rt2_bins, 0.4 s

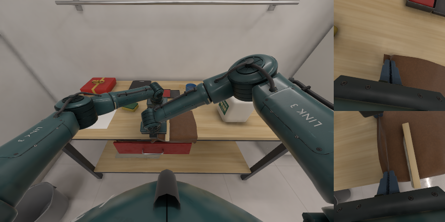R 466 58 766, 40 1 -91, 0 -100 -1, 3. L 635 53 766, 34 0 -94, -1 -100 -1, 3. Base. Head 0 42. Camera 112 0 1238, 74 0 -67, 0 -100 0

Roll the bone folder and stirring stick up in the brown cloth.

0 128 128 128 128 127 128 255 128 128 128 128 129 128 247 128 128 128 128 128
